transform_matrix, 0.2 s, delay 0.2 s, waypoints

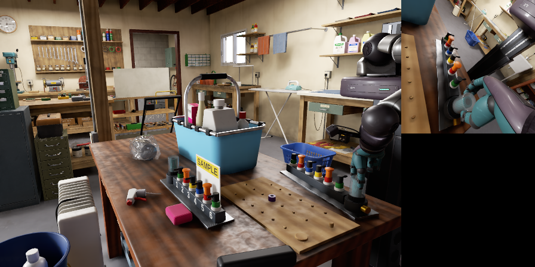R 408 188 101, 0 0 -100, -78 -63 0, 34, tips 12 23 124, 25 73 125, 6 73 126, -10 43 56, -22 42 51. Base. Camera 1166 652 435, -44 -87 -22, -89 45 -3
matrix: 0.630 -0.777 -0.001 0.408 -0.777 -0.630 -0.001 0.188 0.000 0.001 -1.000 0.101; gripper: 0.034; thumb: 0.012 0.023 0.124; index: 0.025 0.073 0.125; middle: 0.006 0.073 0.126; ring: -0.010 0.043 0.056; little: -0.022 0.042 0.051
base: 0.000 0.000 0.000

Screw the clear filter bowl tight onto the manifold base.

matrix: 0.495 -0.869 -0.004 0.409 -0.869 -0.495 -0.004 0.188 0.002 0.006 -1.000 0.101; gripper: 0.020; thumb: 0.023 0.048 0.117; index: 0.022 0.060 0.122; middle: 0.006 0.059 0.120; little: -0.021 0.041 0.051
